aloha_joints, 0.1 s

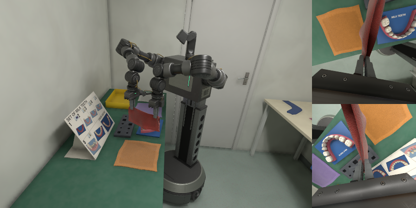R joints 116 11 -114 99 -67 22 75, 517 -91 1030, 0 0 -100, 98 22 0, 6. L joints 115 13 -110 108 -69 19 107, 479 92 1030, 0 0 -100, -98 -21 0, 5. Torso joints 743. Base. Camera 1222 778 1588, -66 -62 -43, -70 71 6
[2.012, 0.225, -1.917, 1.888, -1.203, 0.334, 1.864, 0.05, 2.018, 0.186, -1.986, 1.723, -1.177, 0.387, 1.305, 0.05, 0.743, 0.000, 0.000, 0.000]

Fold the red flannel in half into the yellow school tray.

[2.014, 0.224, -1.918, 1.890, -1.206, 0.336, 1.860, 0.00, 2.019, 0.186, -1.986, 1.725, -1.179, 0.386, 1.311, 0.04, 0.743, 0.000, 0.000, -0.133]
